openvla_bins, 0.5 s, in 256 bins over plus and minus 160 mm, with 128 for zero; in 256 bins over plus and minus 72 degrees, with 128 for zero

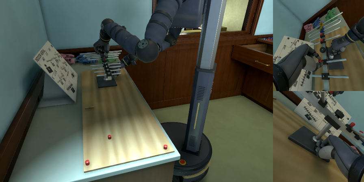R -174 -82 1256, -33 88 33, -90 -19 -39, 0, tips 34 67 99, 20 42 63, 5 40 64, -10 37 58, -22 37 54. L -189 -197 1084, 1 89 46, 58 37 -72, 1, tips 15 -36 124, 16 -60 125, 7 -45 63, -10 -43 56, -22 -42 50. Base. Camera 1298, -1 -89 -46

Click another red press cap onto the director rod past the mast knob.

128 128 128 128 128 128 0 128 128 128 128 128 128 128 128 128 128 128 128 128 128 128 127 130 130 128 128 128 0 128 128 128 128 128 128 128 128 128 128 128 128 128 128 128 128 128 128
